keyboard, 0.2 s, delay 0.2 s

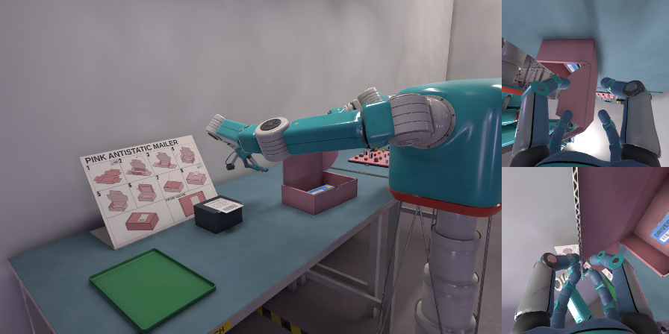R 227 216 1216, -82 50 27, -6 40 -92, 24, tips 0 -20 123, 18 0 123, 0 18 123, -18 0 123. L 35 307 1161, 70 66 26, -71 63 32, 62, tips 0 38 123, 37 0 123, 0 -38 123, -38 0 123. Base. Camera 1282, -1 27 96, 100 5 0

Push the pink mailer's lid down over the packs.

R> d42 f8 w17 k9 l7 z18 thumb 0 -1 0 index 1 0 0 middle 0 1 0 ring -1 0 0
